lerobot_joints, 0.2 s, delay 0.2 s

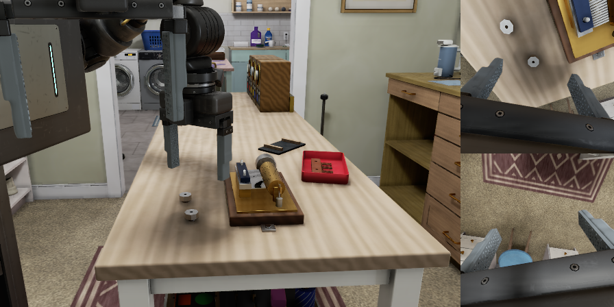R joints 146 28 -134 101 -70 44 -164, 500 -291 240, 0 0 -100, 71 71 0, 110. L joints 118 1 -107 102 -68 24 86, 457 5 92, 0 1 -100, 96 -28 0, 93. Torso joints 635. Camera 700 -572 307, -29 91 -30, 95 31 0
{"right_j1.pos": 146.2, "right_j2.pos": 28.1, "right_j3.pos": -134.3, "right_j4.pos": 100.8, "right_j5.pos": -69.9, "right_j6.pos": 44.4, "right_j7.pos": -163.8, "right_grip.pos": 100, "left_j1.pos": 118.4, "left_j2.pos": 0.5, "left_j3.pos": -106.7, "left_j4.pos": 101.9, "left_j5.pos": -68.4, "left_j6.pos": 24.5, "left_j7.pos": 85.6, "left_grip.pos": 84, "t1.pos": 635.5}

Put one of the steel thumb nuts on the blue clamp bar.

{"right_j1.pos": 146.3, "right_j2.pos": 28.1, "right_j3.pos": -134.3, "right_j4.pos": 100.9, "right_j5.pos": -69.9, "right_j6.pos": 44.5, "right_j7.pos": -163.8, "right_grip.pos": 100, "left_j1.pos": 112.9, "left_j2.pos": -1.4, "left_j3.pos": -107.2, "left_j4.pos": 102.3, "left_j5.pos": -67.7, "left_j6.pos": 18.9, "left_j7.pos": 108.1, "left_grip.pos": 84, "t1.pos": 635.0}
